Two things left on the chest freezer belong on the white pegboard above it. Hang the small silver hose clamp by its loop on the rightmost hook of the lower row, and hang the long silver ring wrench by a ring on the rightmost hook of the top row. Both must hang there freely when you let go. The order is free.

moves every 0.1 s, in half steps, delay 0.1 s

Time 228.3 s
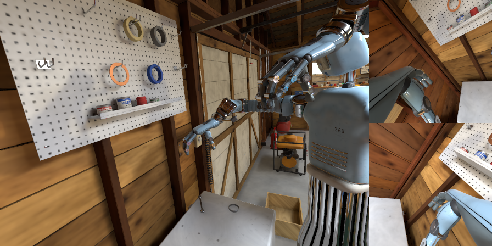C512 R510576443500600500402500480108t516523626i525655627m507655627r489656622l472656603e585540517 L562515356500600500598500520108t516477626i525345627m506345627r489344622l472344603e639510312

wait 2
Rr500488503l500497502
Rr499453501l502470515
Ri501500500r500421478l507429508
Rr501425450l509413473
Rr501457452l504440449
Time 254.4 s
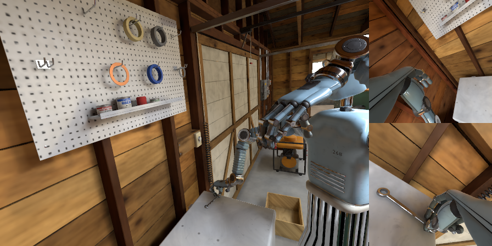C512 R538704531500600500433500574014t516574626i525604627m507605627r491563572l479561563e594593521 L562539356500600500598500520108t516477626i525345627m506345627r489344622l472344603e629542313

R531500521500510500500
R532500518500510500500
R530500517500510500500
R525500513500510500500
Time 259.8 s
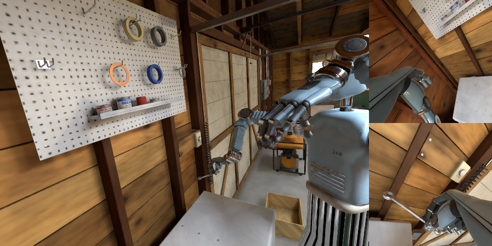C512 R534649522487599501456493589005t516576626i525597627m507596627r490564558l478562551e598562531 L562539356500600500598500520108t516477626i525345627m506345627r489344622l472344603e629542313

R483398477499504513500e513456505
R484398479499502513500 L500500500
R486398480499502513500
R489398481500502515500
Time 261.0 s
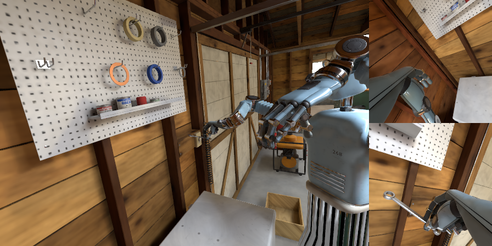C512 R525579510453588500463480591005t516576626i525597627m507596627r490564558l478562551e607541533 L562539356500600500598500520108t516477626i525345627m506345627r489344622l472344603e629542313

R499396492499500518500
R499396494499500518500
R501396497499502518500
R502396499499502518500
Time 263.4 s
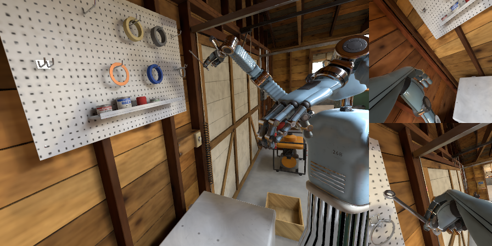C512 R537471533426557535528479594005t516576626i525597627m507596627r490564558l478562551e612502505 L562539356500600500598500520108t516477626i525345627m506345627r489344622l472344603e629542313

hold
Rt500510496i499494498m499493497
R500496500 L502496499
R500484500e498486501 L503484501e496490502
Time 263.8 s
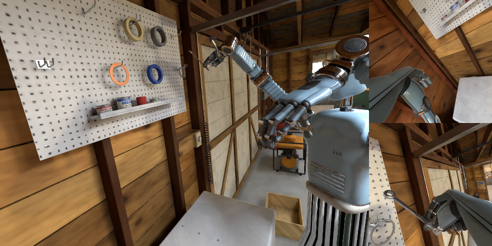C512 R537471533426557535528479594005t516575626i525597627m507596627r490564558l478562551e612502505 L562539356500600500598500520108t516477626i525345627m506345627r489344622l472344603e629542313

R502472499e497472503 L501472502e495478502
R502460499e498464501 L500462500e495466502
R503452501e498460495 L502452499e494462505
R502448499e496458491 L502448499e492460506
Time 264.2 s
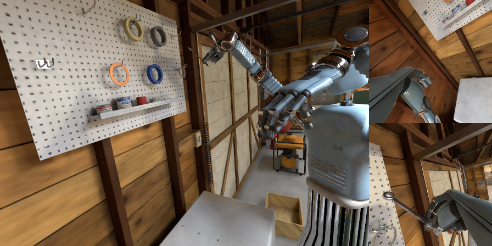C512 R537464533426558535528479594005t516575626i525597627m507596627r490564558l478562551e611497505 L562532356500600500598500520108t516477626i525345627m506345627r489344622l472344603e628537314

R502454499e498460496 L502456499e495462502
R500460500e498462501 L500460500e496464502
R500462500e498462501 L500460500e496464502
R500464500e499462503 L500464500e498464501
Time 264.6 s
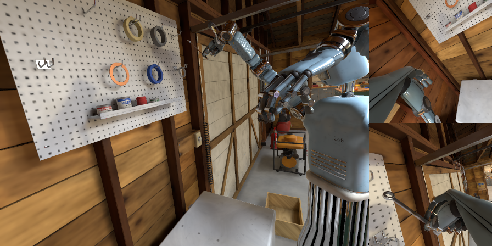C512 R537454533426558535528479594005t516575626i525597627m507596627r490564558l478562551e611488504 L562522356500600500598500520108t516477626i525345627m506345627r489344622l472344603e627528315

R502462499e499462503 L500464500e500464500
R503460501e499462503 L502460499e498462501
R503458501e498460501 L502458499e496462502
R500458500e497460499 L503458501e496462502
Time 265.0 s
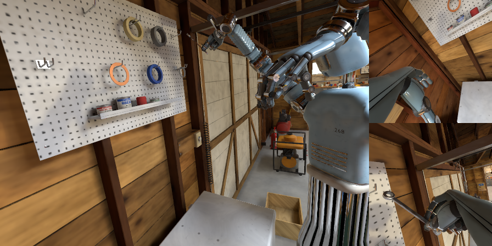C512 R537445533426558535528479594005t516575626i525597627m507596627r490564558l478562551e611479504 L562513356500600500598500520108t516477626i525345627m506345627r489344622l472344603e626520315

R500458500e499460498 L500458500e496462502
R502460499e500462500 L500462500e498464501
R502462499e499464503 L502464499e498466501
R502470499e500468509 L502472499e497472499
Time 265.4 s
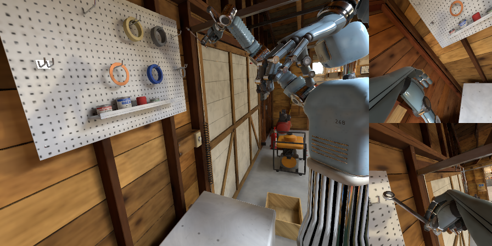C512 R537436533426558535528479594005t516575626i525597627m507596627r490564558l478562551e610471504 L562504356500600500598500520108t516477626i525345627m506345627r489344622l472344603e625512315

R500482500e499478512 L500484500e499482498
Le497496499
hold
L500498500
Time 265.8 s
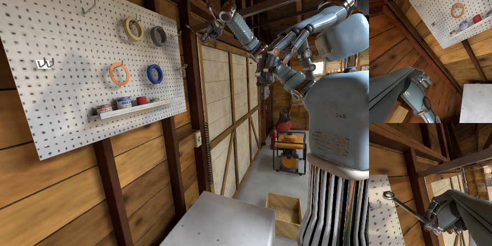C512 R537433533426557535528479594005t516575626i525597627m507596627r490564558l478562551e610466506 L562502356500600500598500520108t516477626i525345627m506345627r489344622l472344603e625508315

L502496499
hold
R500500500
R490502502
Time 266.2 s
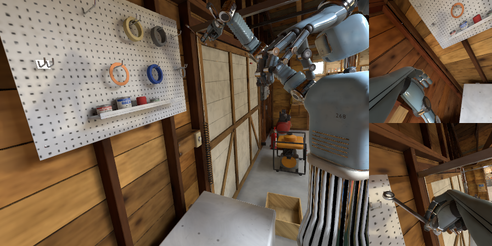C512 R537433533426557535528479594005t516575626i525597627m507596627r490564558l478562551e610466505 L562501356500600500598500520108t516477626i525345627m506345627r489344622l472344603e625508315

R482504504
R477506504e495496489
R477506504e497494488
R482506504e495496489
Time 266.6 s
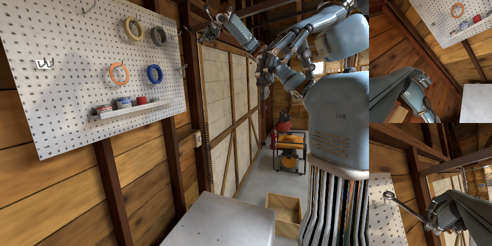C512 R532434534426558535528479594005t516575626i525597627m507596627r490564558l478562551e609466504 L562501356500600500598500520108t516477626i525345627m506345627r489344622l472344603e625508315

R485504505e495498489
R489502509e497498493
R492500512e499498498
R495498513e499500498
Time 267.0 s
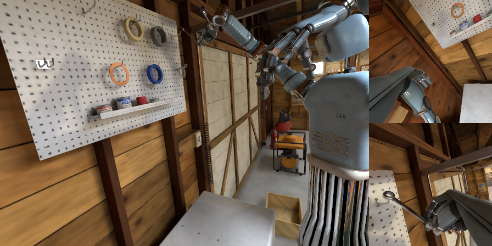C512 R529435535426558535528479594005t516575626i525597627m507596627r490564558l478562551e608465502 L562501356500600500598500520108t516477626i525345627m506345627r489344622l472344603e625508315

R497498512
R498500510
R496502506
R493506503
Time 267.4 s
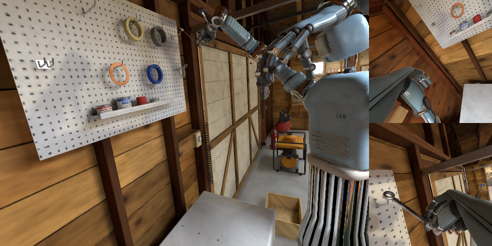C512 R528435538426557535528479594005t516575626i525597627m507596627r490564558l478562551e607465501 L562501356500600500598500520108t516477626i525345627m506345627r489344622l472344603e625508315

R492508501
R494510501
R496512502501500502500
R494514505502500505500
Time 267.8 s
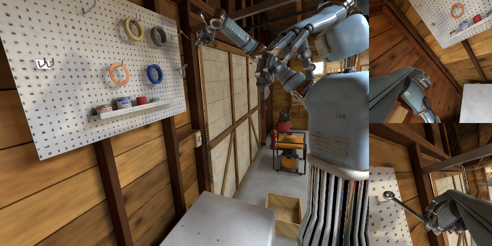C512 R526438538426557535528479594005t516575626i525597627m507596627r490564558l478562551e607466502 L562501356500600500598500520108t516477626i525345627m506345627r489344622l472344603e625508315

R490518507503500512500
R485522507506502517500
R482524508507502521500
R477524508508502523500
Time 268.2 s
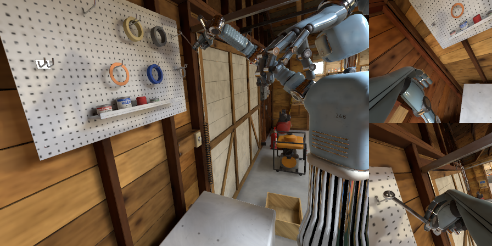C512 R523442540421548538531478593005t516575626i525597627m507596627r490564558l478562551e607469507 L562501356500600500598500520108t516477626i525345627m506345627r489344622l472344603e625508315

R477524508506502524500t502510496
R475522507504502524500
R472518506504502524500
R470516507504500523500
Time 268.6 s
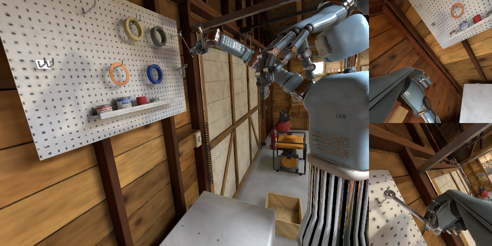C512 R517446542414531541536480591005t516575626i525597627m507596627r490564558l478562551e605474510 L562501356500600500598500520108t516477626i525345627m506345627r489344622l472344603e625508315

R468516508502500523500
R466514507501502526500
R464514508500502524500
R466512507501502522500e477508478
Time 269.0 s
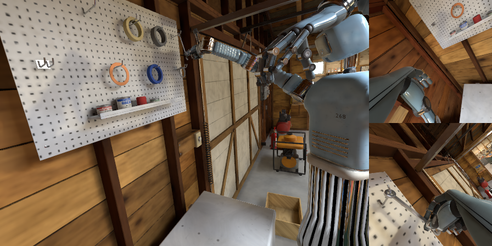C512 R509449544410514542541486590005t516575626i525597627m507596627r490564558l478562551e600477509 L562501356500600500598500520108t516477626i525345627m506345627r489344622l472344603e625508315

R471510504500500520500e481504478
R478508505501500517500e484506483
R485506507502500510500
R495502502500500504500
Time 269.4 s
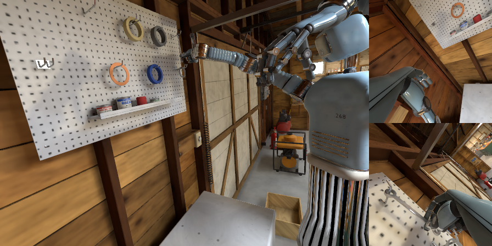C512 R502451545410501543543491590005t516575626i525597627m507596627r490564558l478562551e595479505 L562501356500600500598500520108t516477626i525345627m506345627r489344622l472344603e625508315

hold
R503498501500500500500
hold
R502500499t501506498i500496499m499496499
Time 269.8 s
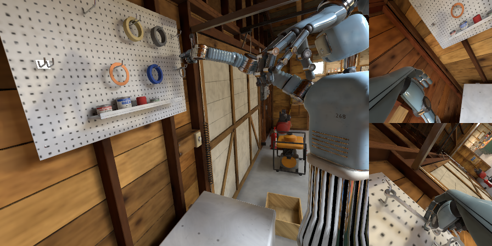C512 R502451546410500543543491590005t516575626i525597627m507596627r490564558l478562551e594480504 L562501356500600500598500520108t516477626i525345627m506345627r489344622l472344603e625508315

Rt500501500i500499500m500499500
R501502497t500498500i500502500m500502500
R500500496t500497500i500504500m500504500
R499500494t500495501i500510500m500511500r500499502l500500502
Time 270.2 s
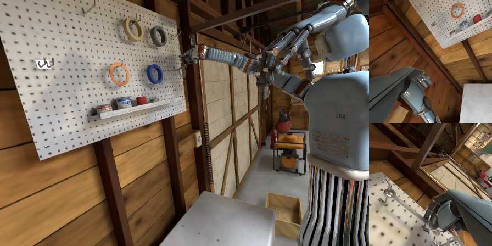C512 R502451545410500543543491590008t516573626i526598627m507598627r490564558l478562551e594480504 L562501356500600500598500520108t516477626i525345627m506345627r489344622l472344603e625508315

R500500491t500478500i500522500m500523500r500497505
R504500489t500488502i500518500m500519500r500499508l501499507
R516500486t500489501m500511500r500500506l502497506
R527500481t500499500r500500504l502499507
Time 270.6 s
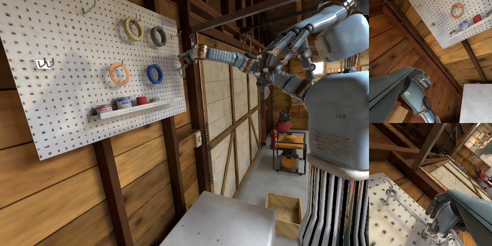C512 R502452543410500543543491590044t516558628i526618627m507619627r491562564l478561556e594479504 L562501356500600500598500520108t516477626i525345627m506345627r489344622l472344603e625508315

R538498476r500500503l501500505
R548500470t501504498r500500503
R554502464r500500503
R556506464t500502500r500500503e535480519
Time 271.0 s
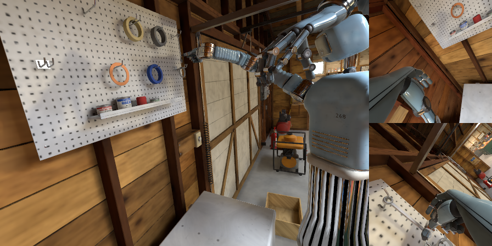C512 R511452537410500543543491590045t516558627i526619627m507620627r491562568l479560562e599477508 L562501356500600500598500520108t516477626i525345627m506345627r489344622l472344603e625508315

R551508468l501500501e531482515
R545508473r500501502
R534508478
R522504486
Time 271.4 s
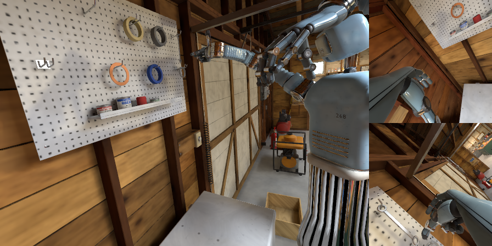C512 R522453530410500543542491590044t516559628i526619627m507620627r491563571l479560563e606474513 L562501356500600500598500520108t516477626i525345627m506345627r489344622l472344603e625508315

R508502494
hold
R502500499
hold
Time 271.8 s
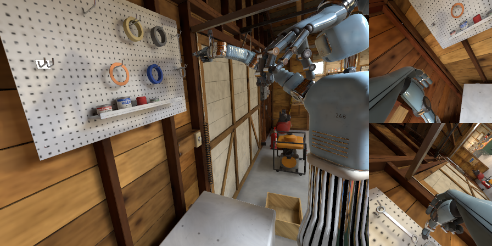C512 R524454529410500543543491590044t516559628i526619627m507620627r491563571l480560563e607474514 L562501356500600500598500520108t516477626i525345627m506345627r489344622l472344603e625508315

hold
hold
hold
hold
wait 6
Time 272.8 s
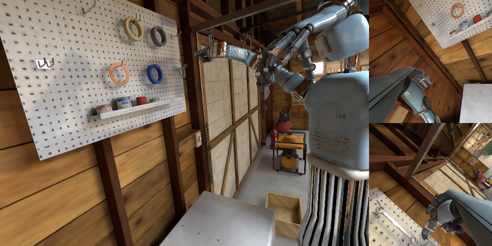C512 R524454529410500543543491590044t516559628i526619627m507620627r491563571l480560563e607474514 L562501356500600500598500520108t516477626i525345627m506345627r489344622l472344603e625508315

hold
hold
hold
hold
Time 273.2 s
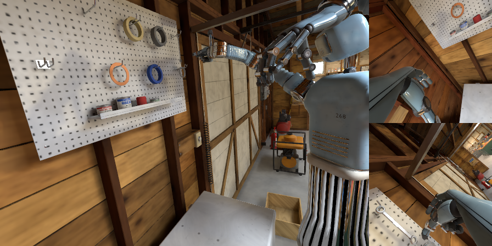C512 R524454529410500543543491590044t516559628i526619627m507620627r491563571l480560563e607474514 L562501356500600500598500520108t516477626i525345627m506345627r489344622l472344603e625508315

hold
hold
hold
hold
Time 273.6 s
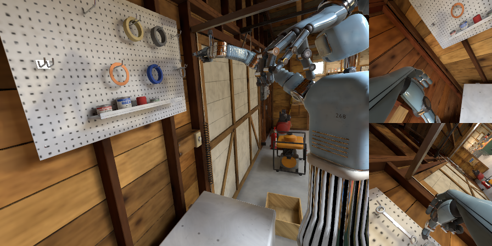C512 R524454529410500543543491590044t516559628i526619627m507620627r491563571l480560563e607474514 L562501356500600500598500520108t516477626i525345627m506345627r489344622l472344603e625508315

done
